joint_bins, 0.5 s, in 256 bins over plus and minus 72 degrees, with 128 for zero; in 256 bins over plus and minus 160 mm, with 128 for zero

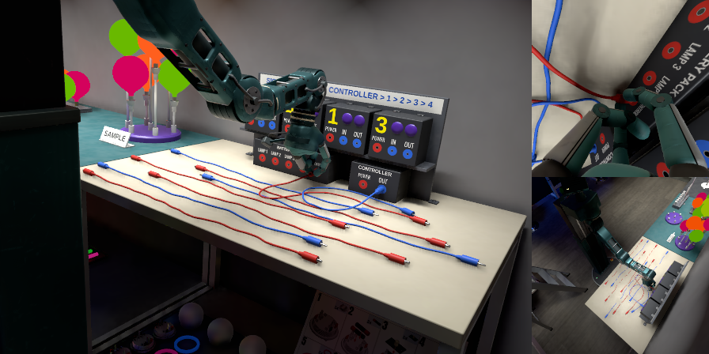R joints 4 44 59 0 -112 -2, 659 -37 34, 51 -2 -86, 86 -3 51, 21, tips 0 29 106, 12 7 151, -11 6 150. Torso joints 615. Base. Camera -373 -567 367, 80 52 -29, 56 -82 8

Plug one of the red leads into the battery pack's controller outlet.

128 129 125 128 130 128 36 128 128 128 128 128 128 128 128 128 128 128 128 128
